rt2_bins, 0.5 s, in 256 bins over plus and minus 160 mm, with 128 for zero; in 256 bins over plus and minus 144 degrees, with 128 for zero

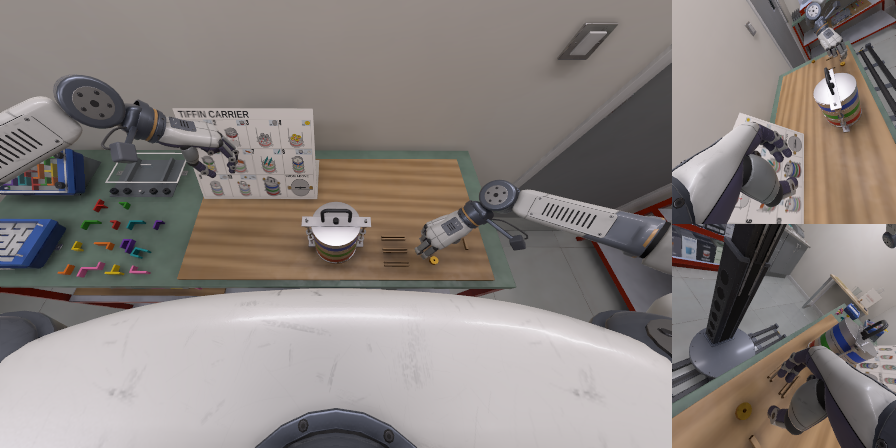R 341 -279 100, 0 1 -100, -38 92 1, 42, tips 15 18 124, 24 75 125, 6 75 125, -10 40 66, -21 39 59. L 467 272 305, 0 -1 -100, -47 88 -1, 28, tips 15 -25 124, 24 -68 125, 6 -69 125, -10 -40 66, -22 -40 59. Base. Head 0 63. Camera 113 0 718, 45 0 -89, 0 -100 0

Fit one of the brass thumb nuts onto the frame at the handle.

0 124 107 93 128 128 124 143 128 128 128 128 128 128 128 128 128 128 128 128 128 128 128 128 128 128 128 128 128 179 128 128 128 128 128 128 128 128 128 128 128 128 128 128 128 128 128 128 128 128
